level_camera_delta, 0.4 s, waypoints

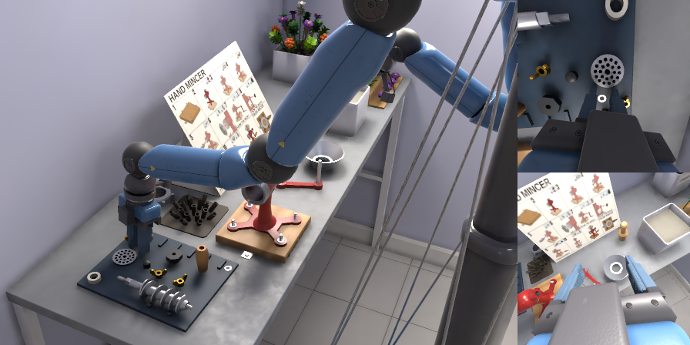R 212 619 1335, -52 68 52, 71 0 71, 78. L -263 879 1012, -9 99 -10, -74 0 67, 26. Base. Camera 901, 1 55 83, 100 -1 0

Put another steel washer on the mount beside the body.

R499500500 L500502500500500500474
